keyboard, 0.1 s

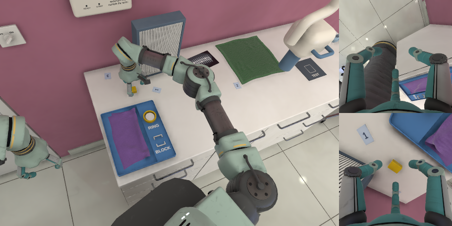R -88 786 606, 6 99 12, -90 10 -42, 68, tips 0 -42 146, 36 21 147, -36 21 147. L -350 745 222, -3 100 -3, -42 1 91, 68, tips 0 42 146, 36 -21 147, -37 -21 147. Base. Camera 854, 9 85 51, 100 -10 0

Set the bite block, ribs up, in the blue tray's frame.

R> f1 w2 e1 x1
